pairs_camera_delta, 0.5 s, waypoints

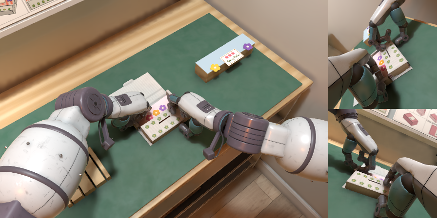R 40 33 868, -36 31 88, -49 -87 11, 17, tips 24 32 133, 25 85 135, 8 54 93. L -92 36 877, -3 41 91, -77 57 -28, 0, tips 24 -43 133, 27 -68 135, 9 -55 79. Base. Camera 1579, -2 -54 -84

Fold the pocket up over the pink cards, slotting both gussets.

R: position x=-1 y=+3 z=+3 rotation rx=-3.7 ry=+1.8 rz=-2.1 grip=-1 index index_x=+0 index_y=+0 index_z=+0 middle middle_x=+0 middle_y=+0 middle_z=-1 | L: position x=+0 y=+3 z=+5 rotation rx=-0.4 ry=-0.3 rz=+0.0 grip=+1 thumb thumb_x=+2 thumb_y=-14 thumb_z=-6 index index_x=+2 index_y=+9 index_z=-5 middle middle_x=+0 middle_y=+0 middle_z=+1 | base forward=+0 left=+0 turn_left=+0.0
